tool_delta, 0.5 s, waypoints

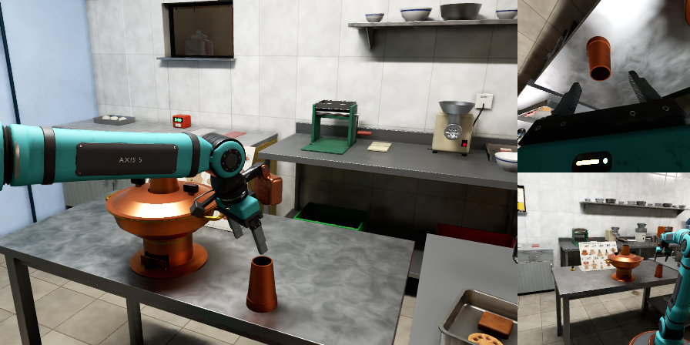R -19 416 844, 27 94 20, -60 0 80, 86. Camera 591, 0 29 96, 100 0 0

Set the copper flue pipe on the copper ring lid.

R501490592502500502500
